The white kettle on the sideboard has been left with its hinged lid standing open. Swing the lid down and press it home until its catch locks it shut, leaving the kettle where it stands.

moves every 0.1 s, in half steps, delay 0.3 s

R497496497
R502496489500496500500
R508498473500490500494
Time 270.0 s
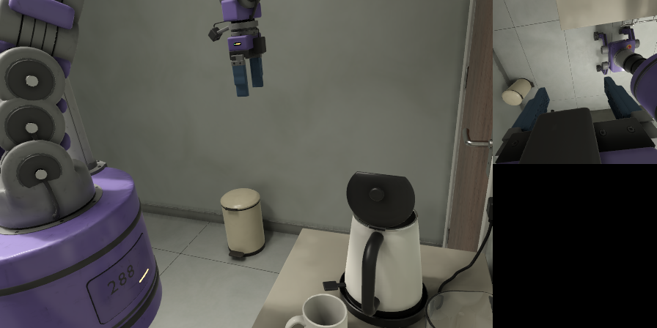C523 R498548471500600499463499407094e458452439

R514500457500484500500
R521500443501480499495
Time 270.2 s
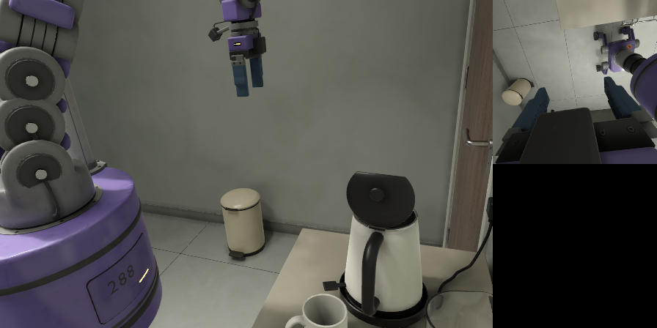C523 R498548471500600499463499407094e458452439

R525500432501476499500
R529502422500472500494
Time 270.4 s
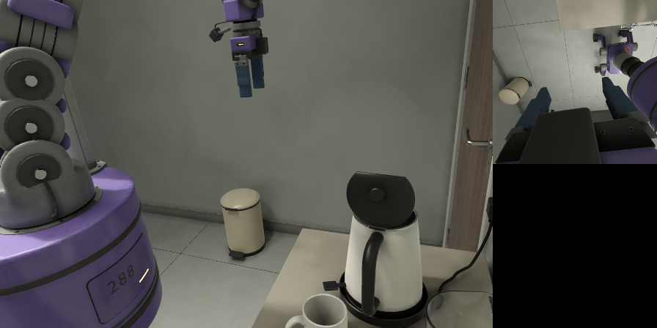C523 R500548468500600499468499405088e459451437

R531504413500470500500
R535506406499466499494
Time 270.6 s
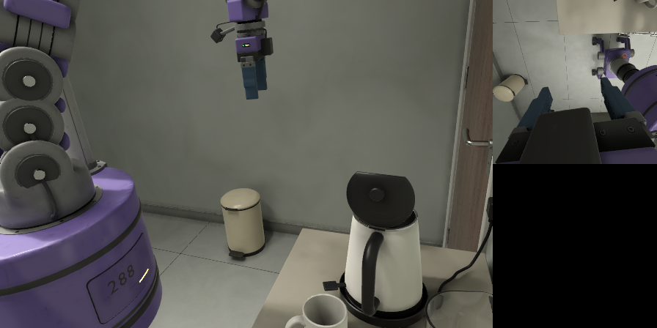C523 R502548463500600500473500404083e461451433

R538506400499464499500
R539506396499462499493
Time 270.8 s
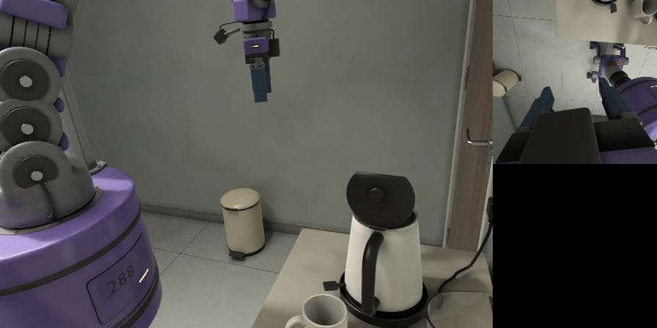C523 R506549452500600500486500401077e464450426

R540510391499460499500
R538512387499460499494
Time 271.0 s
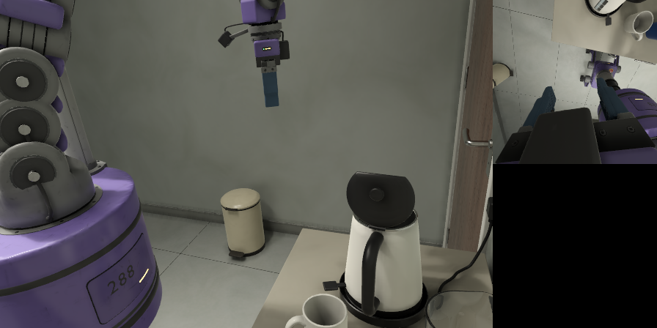C523 R510550442500600500500500400071e467450419

R538514387499460499500
R540516388499458499494
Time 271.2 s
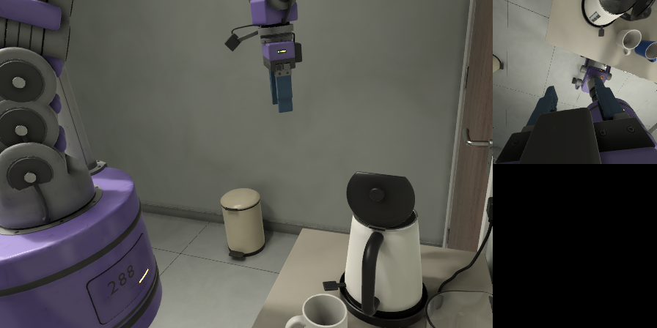C523 R515551431500600500514500401064e471451410

R541520390497460500500
R541524393497460500500
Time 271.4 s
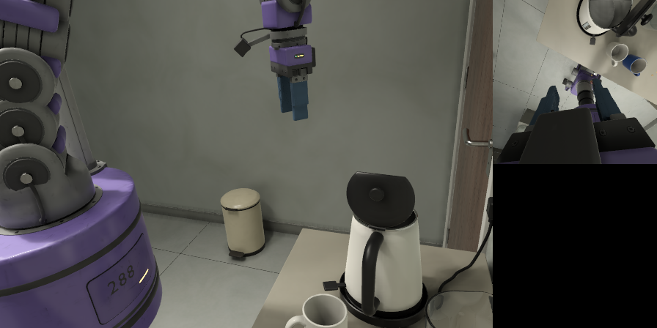C523 R520553419500600500529500404058e475452401

R539530398499462499500
R538534406499464499500
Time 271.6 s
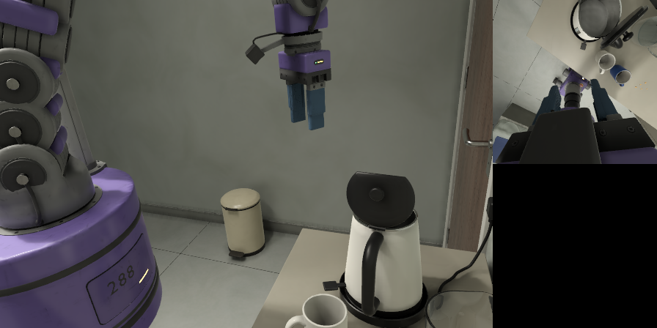C523 R524555407500600501544500410052e478454391

R537538415499466499500
R537544428499468499500
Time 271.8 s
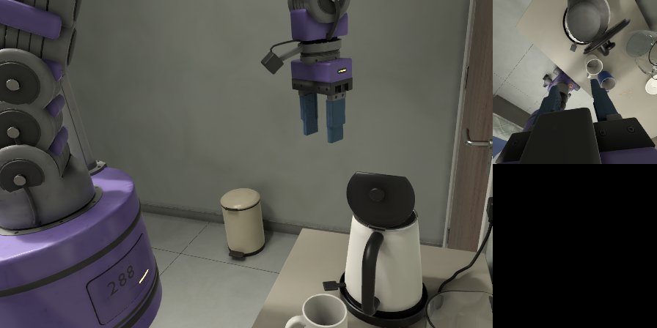C523 R529558396500600500556500417052e482458383

R534550447500472497500
R529552464500474497500
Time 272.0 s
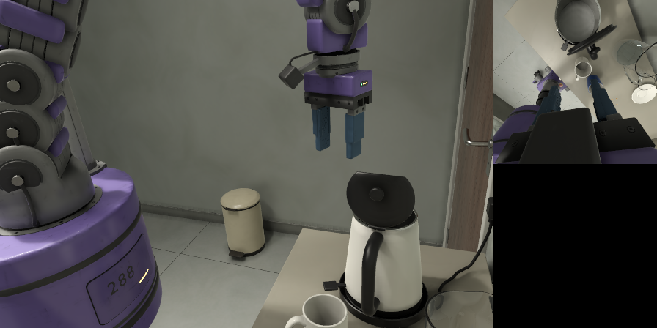C523 R533562386499600500567501426052e485462376

R523550480499478499500
R517542493499482499500
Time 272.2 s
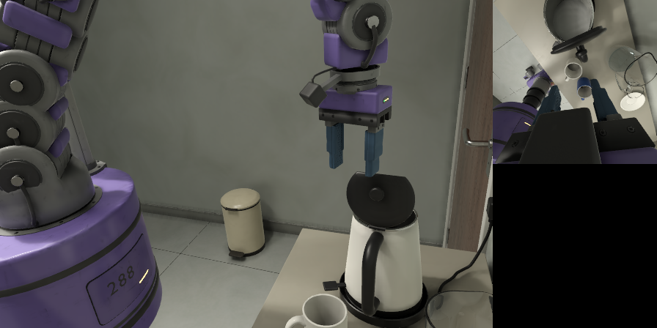C523 R538567379499600500575501434052e489467371

R509526502499490499500
R500510503499496499500
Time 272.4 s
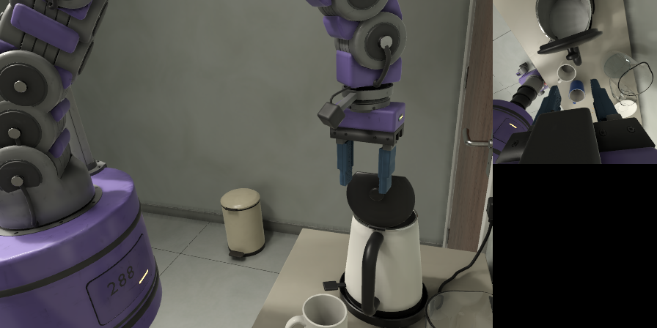C523 R541574375499600501581501441052e493472369

hold
hold
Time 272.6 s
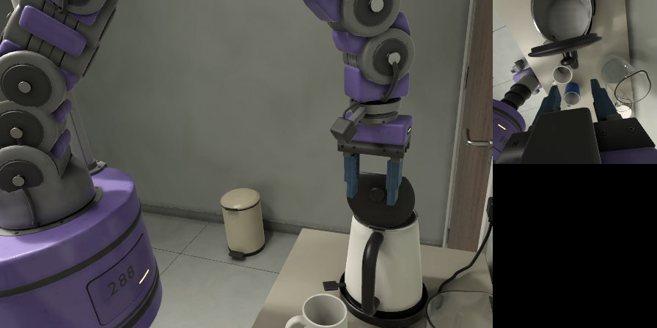C523 R543578375499600500584501446052e495476369

hold
hold
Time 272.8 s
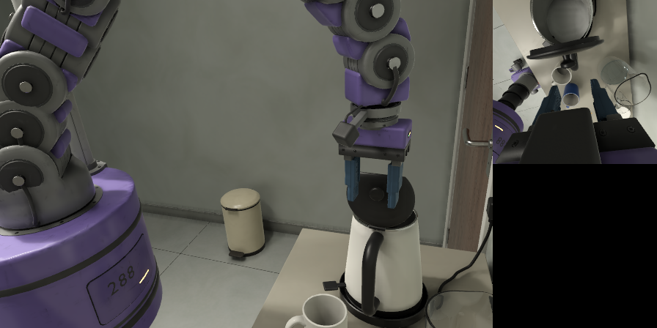C523 R543579375499600500585500447052e496477370

hold
R496494499
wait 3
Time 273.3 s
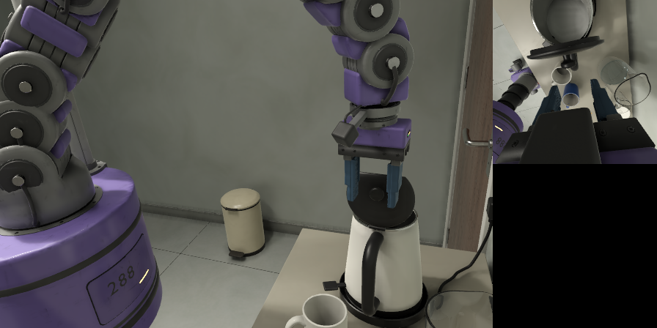C523 R543579375500600500585500447052e496477370

R499498501
R505498515
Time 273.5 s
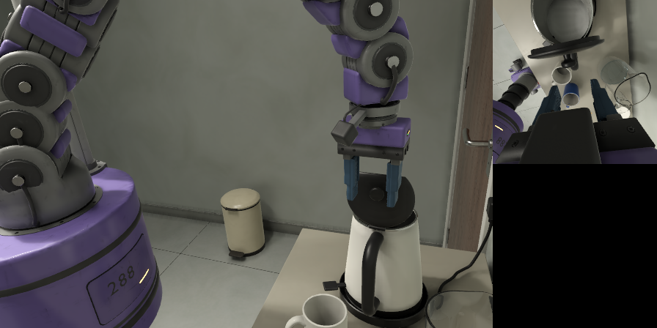C523 R542578375500600500585500447052e496477370

R515500532
R527504548501500499500
R533508556
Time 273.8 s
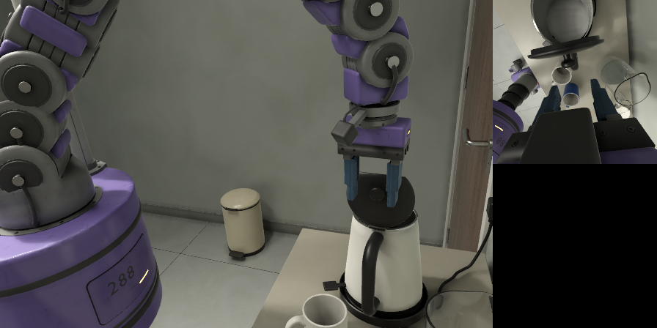C523 R543578376500600500585500447052e496477370

R538510560
R535516560
